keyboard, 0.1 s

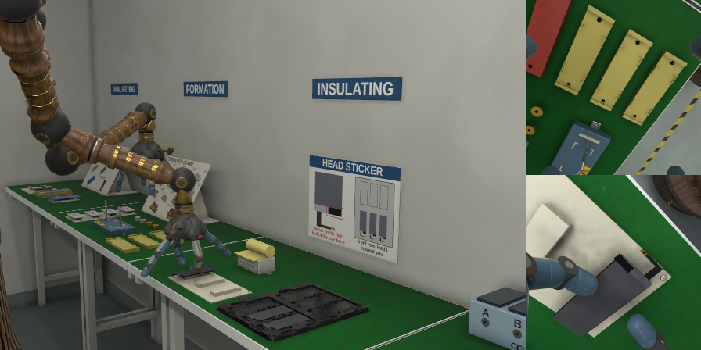R -235 557 1715, 4 100 3, -56 0 83, 50, tips 0 -34 163, 145 0 158, 0 35 164, -146 0 158. L -444 369 2139, 0 100 0, 34 0 -94, 195, tips 0 110 179, 110 0 179, 0 -110 179, -110 0 179. Camera 591, 0 15 99, 100 0 0

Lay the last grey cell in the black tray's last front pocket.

R> a1 f5 s1
